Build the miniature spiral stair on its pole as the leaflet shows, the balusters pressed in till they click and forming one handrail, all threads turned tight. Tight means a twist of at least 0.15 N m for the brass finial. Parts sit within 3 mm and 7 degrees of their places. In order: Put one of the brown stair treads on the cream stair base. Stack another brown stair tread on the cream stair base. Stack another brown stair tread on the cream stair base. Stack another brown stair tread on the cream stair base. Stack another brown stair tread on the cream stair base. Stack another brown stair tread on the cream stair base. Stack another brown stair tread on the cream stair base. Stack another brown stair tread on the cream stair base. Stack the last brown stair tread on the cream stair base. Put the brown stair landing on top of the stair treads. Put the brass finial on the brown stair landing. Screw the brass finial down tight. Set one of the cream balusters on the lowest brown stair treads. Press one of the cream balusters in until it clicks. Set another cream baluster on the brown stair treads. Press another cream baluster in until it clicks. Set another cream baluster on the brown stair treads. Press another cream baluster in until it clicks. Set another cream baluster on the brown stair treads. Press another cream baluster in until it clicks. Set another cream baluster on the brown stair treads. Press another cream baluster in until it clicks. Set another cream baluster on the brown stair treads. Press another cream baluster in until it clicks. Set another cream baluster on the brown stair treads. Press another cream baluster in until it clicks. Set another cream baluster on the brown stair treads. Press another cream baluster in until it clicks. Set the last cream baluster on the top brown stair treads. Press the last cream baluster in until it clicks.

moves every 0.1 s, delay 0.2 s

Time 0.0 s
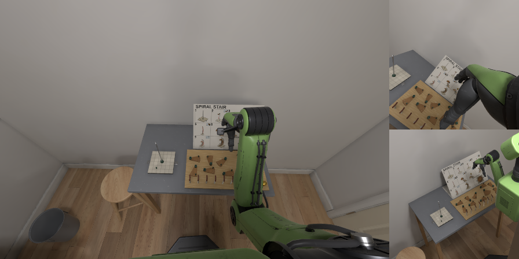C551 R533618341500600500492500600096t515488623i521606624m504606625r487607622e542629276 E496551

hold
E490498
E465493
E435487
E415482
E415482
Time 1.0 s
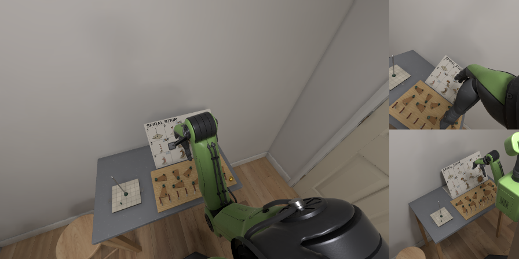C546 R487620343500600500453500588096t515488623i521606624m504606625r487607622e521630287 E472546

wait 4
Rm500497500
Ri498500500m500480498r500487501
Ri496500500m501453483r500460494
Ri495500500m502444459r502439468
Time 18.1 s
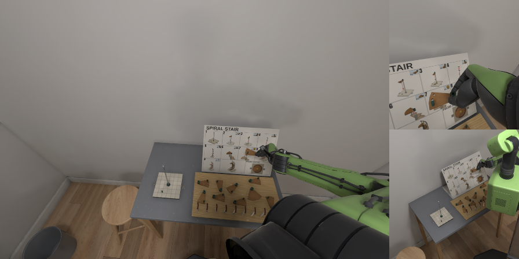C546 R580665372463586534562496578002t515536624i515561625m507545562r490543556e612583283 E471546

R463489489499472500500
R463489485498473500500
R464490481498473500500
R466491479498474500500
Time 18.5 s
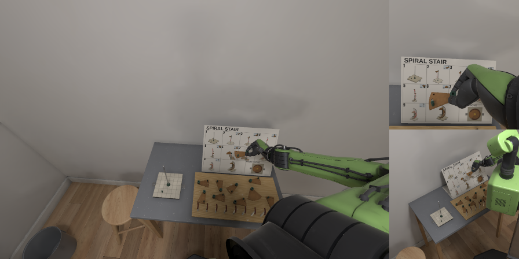C546 R563660367453587513521497598002t515536624i515561625m507545562r490543556e613573289 E471546

R470492479498476501500
R478493482498482501500
R486496487498488501500
R493497493499494500500
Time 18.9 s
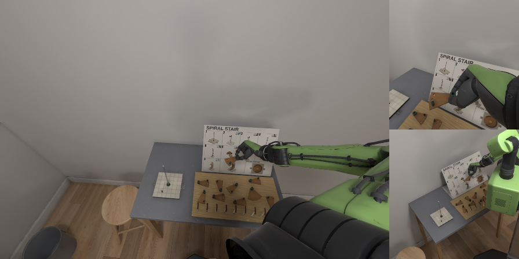C546 R551656358451587495490500599002t515536624i515561625m507545562r490543556e612566295 E471546

R498499497500498500500
hold
hold
B500500501
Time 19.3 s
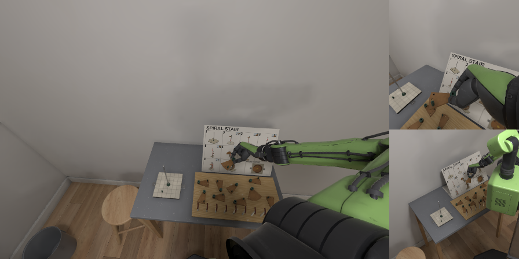C546 R549656355451587491482501598002t515536624i515561625m507545562r490543556e612565295 E471546

B500500507
B500500519
B500500534
R498499501 B500500547
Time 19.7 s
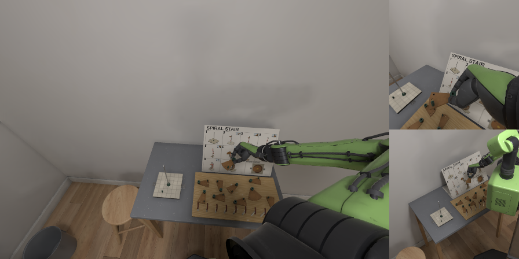C546 R549656355451587491482500598002t515536624i515561625m507545562r490543556e611565297 E471546

B500500558
R498499500500499500500 B500500566
B500500572
B500500576
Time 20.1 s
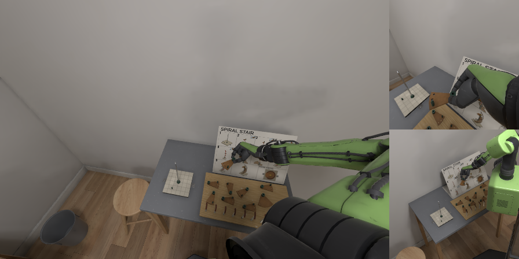C546 R548656355451587491482500598002t515536624i515561625m507545562r490543556e610565298 E471546

R499500500 B500500578
B500500576
B500500571
B500500564
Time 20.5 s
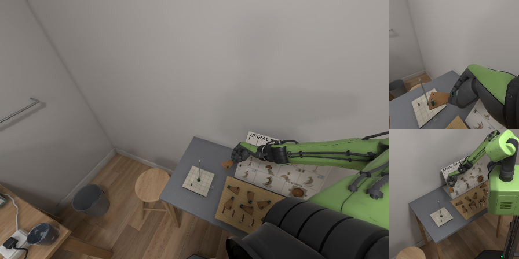C546 R548655355451587490481500598002t515536624i515561625m507545562r490543556e610564299 E471546

B500500556
B500500545
R501500499 B500500532
B500500518
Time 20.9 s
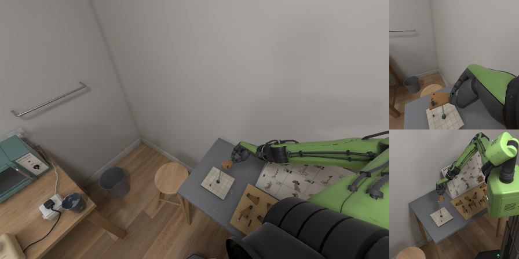C546 R548655355451587490481501598002t515536624i515561625m507545562r490543556e611564297 E471546

hold
R502500499500501500500
hold
R500500500
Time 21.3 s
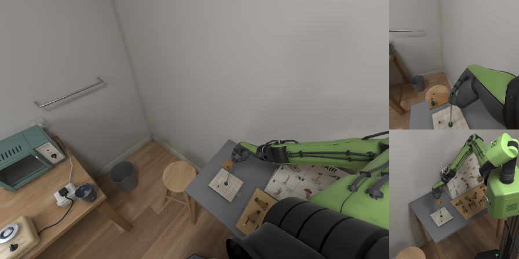C546 R548656355451587490481501598002t515536624i515561625m507545562r490543556e612564296 E471546

hold
hold
R498500499
R497500497
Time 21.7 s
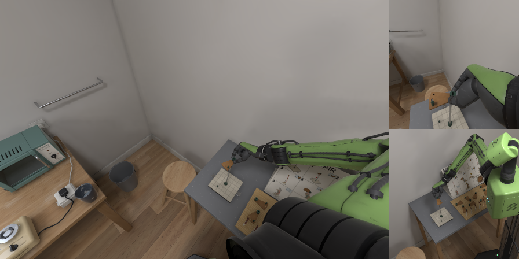C546 R549656355451587491482501598002t515536624i515561625m507545562r490543556e612565295 E471546

hold
hold
hold
R500502500
